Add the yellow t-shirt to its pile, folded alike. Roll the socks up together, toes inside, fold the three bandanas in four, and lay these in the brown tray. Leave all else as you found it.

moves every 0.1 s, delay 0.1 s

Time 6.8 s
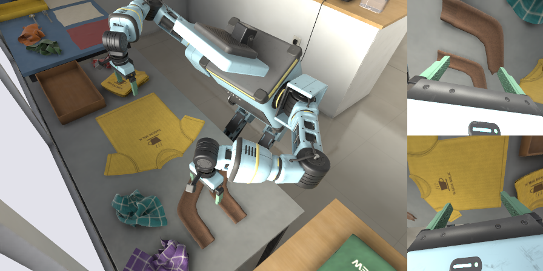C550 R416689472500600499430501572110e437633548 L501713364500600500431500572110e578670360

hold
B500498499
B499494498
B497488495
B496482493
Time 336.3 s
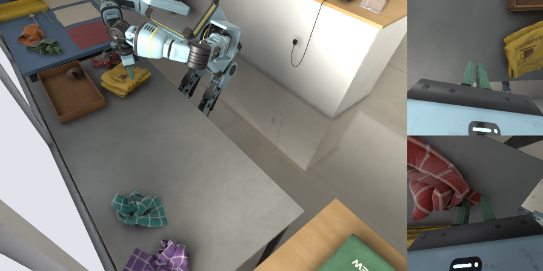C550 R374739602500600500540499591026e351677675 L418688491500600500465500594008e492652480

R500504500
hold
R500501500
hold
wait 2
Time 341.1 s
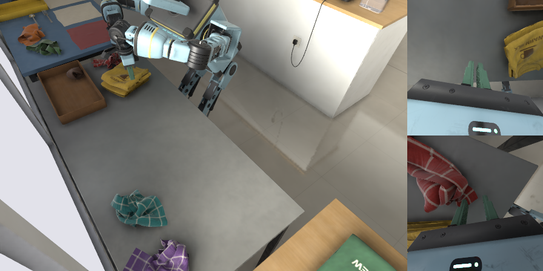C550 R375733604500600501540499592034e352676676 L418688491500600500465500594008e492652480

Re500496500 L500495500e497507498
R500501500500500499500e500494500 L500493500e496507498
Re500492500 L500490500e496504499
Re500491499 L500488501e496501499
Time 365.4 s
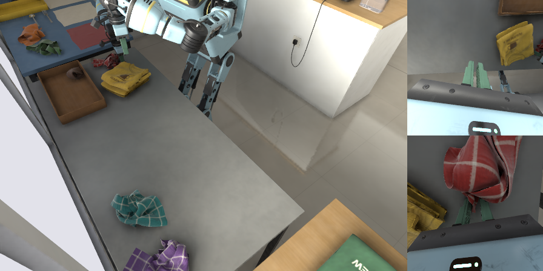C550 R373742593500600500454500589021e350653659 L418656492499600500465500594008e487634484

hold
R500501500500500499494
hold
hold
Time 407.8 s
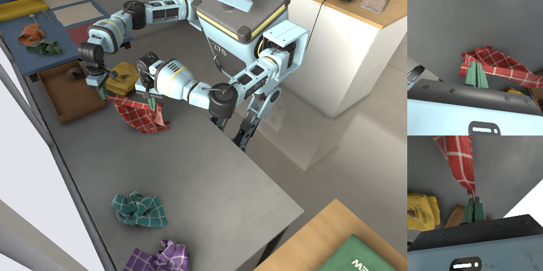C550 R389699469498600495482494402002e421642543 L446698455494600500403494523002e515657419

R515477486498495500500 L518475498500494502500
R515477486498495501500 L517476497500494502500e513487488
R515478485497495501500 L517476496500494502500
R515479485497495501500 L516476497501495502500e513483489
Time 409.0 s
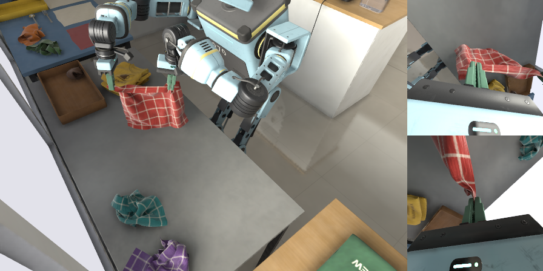C550 R409670449494598481504481402002e428628534 L467668450480598499402480498002e533641405

R516480483497495502500 L516480493500495504500e521483492
R516481483497495502500 L515482493501495503500
R513483485497496501500 L513484494501496502500
R511487488498497501500 L510487495500497502500
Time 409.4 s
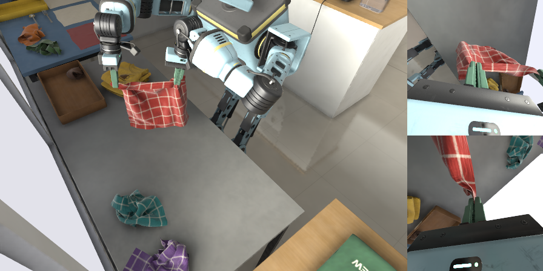C550 R417662442493597476511477403002e432624530 L474660447475597499404475490002e542634402

R507491492 L507492497500498502500
R504495496499499501500 L504495498500498501500
R502498498
hold
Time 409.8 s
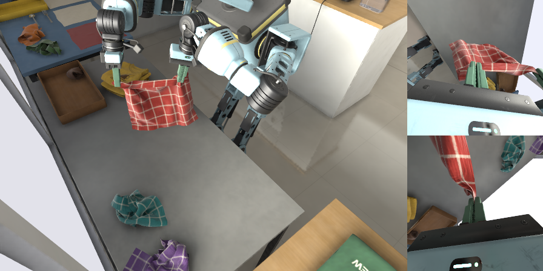C550 R419658439492596474514475404002e435622527 L477656446473596497405473487002e546633401

hold
hold
hold
hold
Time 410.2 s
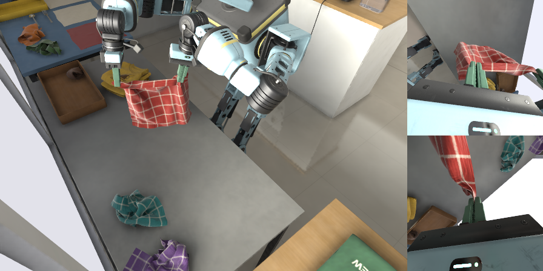C550 R419658438492596474514475404002e435622527 L477657446473596497404473487002e546633401

L500500500
hold
hold
hold
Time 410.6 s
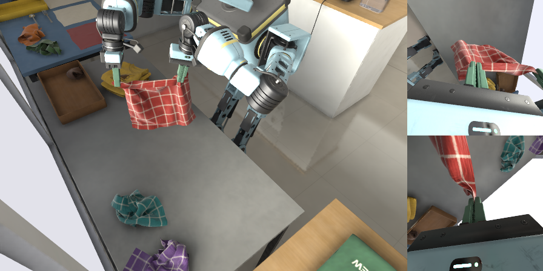C550 R419658438492596474514475404002e435622527 L477657446473596497404473487002e546633401

hold
hold
hold
hold
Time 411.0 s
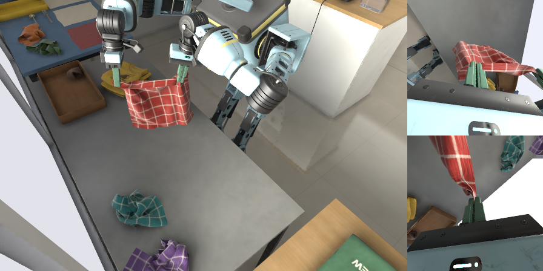C550 R419658438492596474514475404002e435622527 L477657446473596497404473487002e546633401

hold
hold
hold
hold
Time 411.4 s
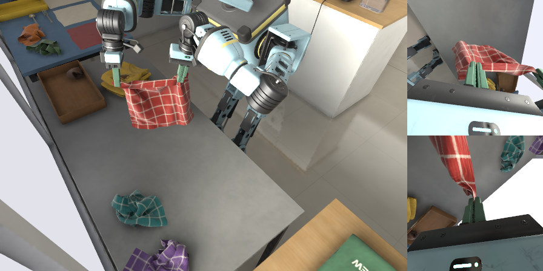C550 R419658438492596474514475404002e435622527 L477657446473596497404473487002e546633401

hold
hold
hold
hold
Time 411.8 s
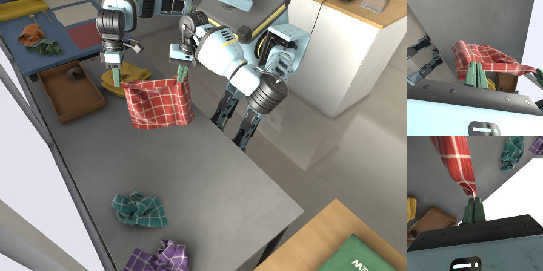C550 R419658438492596474514475404002e435622527 L477657446473596497404473487002e546633401

hold
hold
hold
R500503499 L500503499
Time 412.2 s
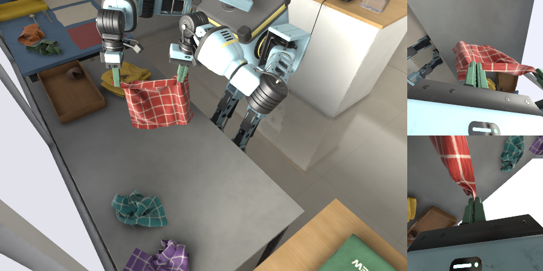C550 R419658438492596474514475404002e435622527 L477657446473596497404473487002e546633401

R501506497501500499500 L501506498
R501511495 L501511496501500499500
R501515495502500499500 L501516495501500498500
R500520496503500499500 L501521496501500497500
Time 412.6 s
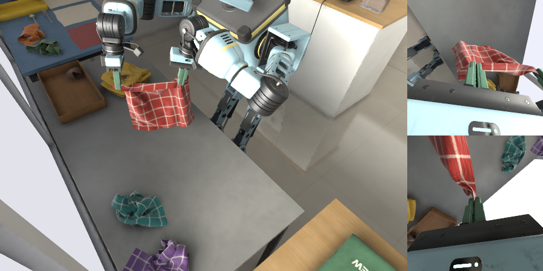C550 R420662437493597475514476404002e436623526 L477660445474597498404474487002e547634400

R500522497503500499500 L501522497500500497500
R500521500503500499500 L501521500500500496500
R500518505504500499500 L500518504500500496500
R499515513504499499500e492504509 L499516513500500497500
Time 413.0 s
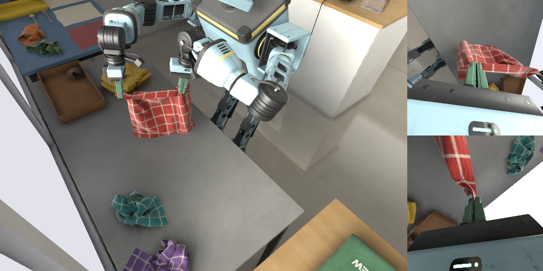C550 R420671437495598480513481403002e437628523 L478669444479598499403479487002e547639399

R497514521504499499500e486501518 L498514521500500497500
R496513526503499499500 L497512526500500496500
R497512527503499499500 L496511527501500496500
R497514525504499499500 L497514525501500497500
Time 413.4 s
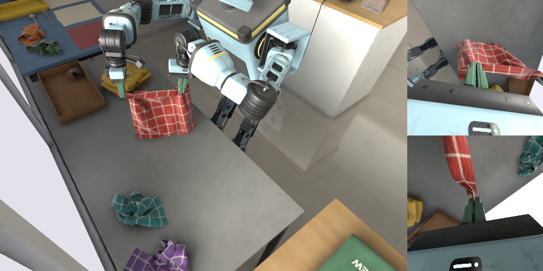C550 R419676446496599485515485402002e431629529 L476675453485599499402485487002e540641402

R498514522503499499500 L498514523500500498500
R498514521503499499500 L498514522500500498500e483501510
R497514522503498499500 L498514521501500497500
R497515522 L497514521501500497500
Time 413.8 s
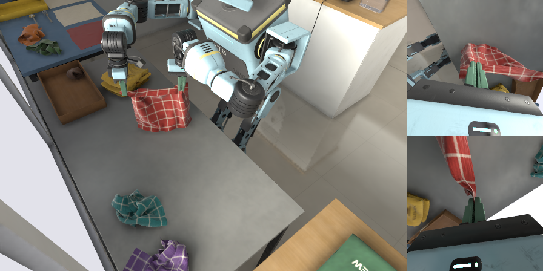C550 R418683455497599489516490402002e425632537 L475681463488599499402488487002e532642406

R498516521502499500500 L497516521500500497500
R498515520503498499500 L497515521500500498500
R498515521503498499500 L498515521500500498500
R498515521503499499500e493504517 L498515521500500498500
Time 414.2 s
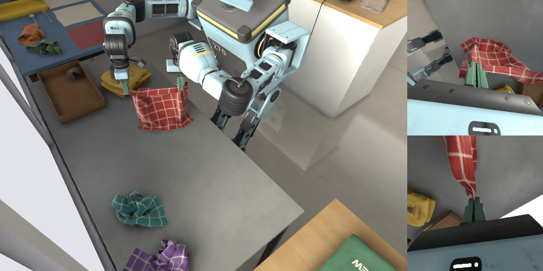C550 R416689465499600493519493402002e421635544 L474688472492600500401492487002e524645410

R497515521502499499500e494501515 L498515521500500498500
R497515520502498500500e494504517 L498515520500500498500
R498515520502498500500 L497515520
R498517521 L498517521501500499500
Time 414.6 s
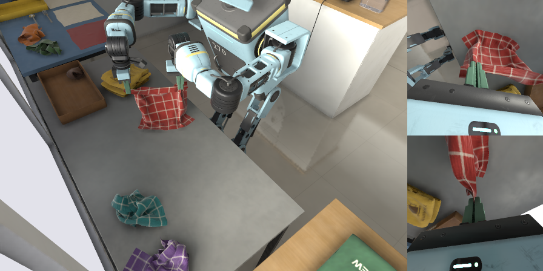C550 R415696473499600496521496402002e418636552 L473694481495600500401495487002e517648416

R497514520501499499500 L498515521501500499500
R498516520502498499500 L498515520500500498500
R498516520 L498516520
R498515520501499500500 L497516520500500499500
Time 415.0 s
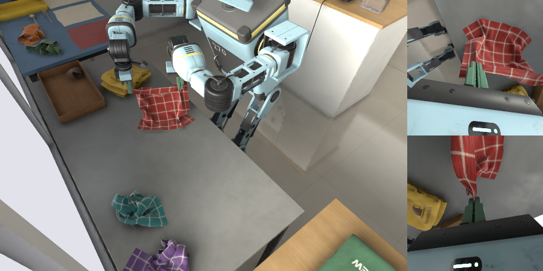C550 R414703482500600498523498403002e415640559 L472701490498600500401498487002e511652422

R498515519501499500500 L498515519500500499500
R498513516501499500500 L499512516500500499500e491504513
R498511513501499499500 L499510513e493502510
R499507508 L499507508
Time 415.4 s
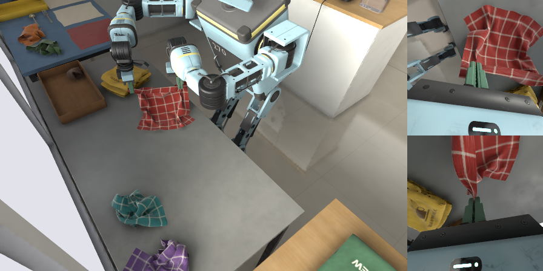C550 R413709490500600499524499403002e414643566 L471707498499600500401499487002e506655428

R500504505 L499505505
R500501502 L499501502500500499500
hold
hold
